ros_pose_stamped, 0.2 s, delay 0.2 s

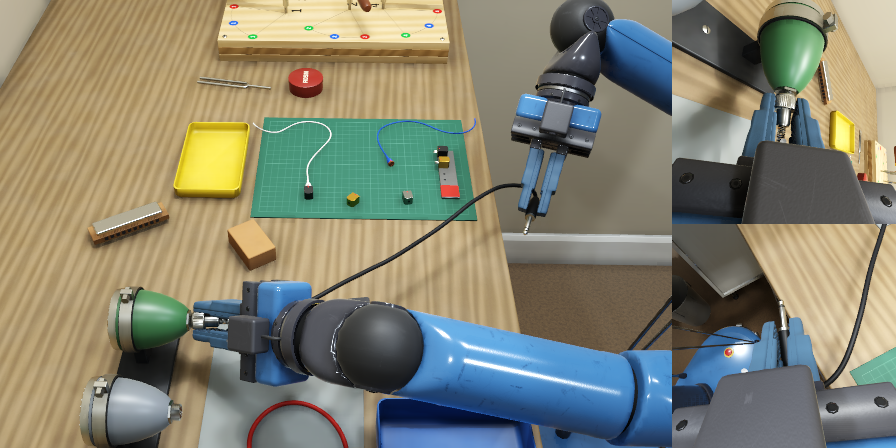R 326 -114 82, 30 70 -64, 92 -40 0, 11. L 701 43 73, 73 -51 -45, -6 -70 71, 18. Base. Camera 594 554 709, -3 -71 -70, -100 4 0
right_pose: {position: {x: 0.3264, y: -0.1140, z: 0.0816}, orientation: {x: -0.758, y: -0.498, z: -0.353, w: 0.231}}
right_gripper: {position: 0.0115}
left_pose: {position: {x: 0.7012, y: 0.0429, z: 0.0729}, orientation: {x: 0.840, y: 0.132, z: 0.379, w: 0.365}}
left_gripper: {position: 0.0179}
base: {forward: 0.0000, left: 0.0000, turn_left: 0.000}

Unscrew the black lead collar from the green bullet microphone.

right_pose: {position: {x: 0.3266, y: -0.1153, z: 0.0814}, orientation: {x: -0.758, y: -0.498, z: -0.353, w: 0.231}}
right_gripper: {position: 0.0000}
left_pose: {position: {x: 0.7012, y: 0.0410, z: 0.0716}, orientation: {x: 0.724, y: 0.236, z: 0.314, w: 0.567}}
left_gripper: {position: 0.0079}
base: {forward: 0.0001, left: -0.0001, turn_left: 0.000}
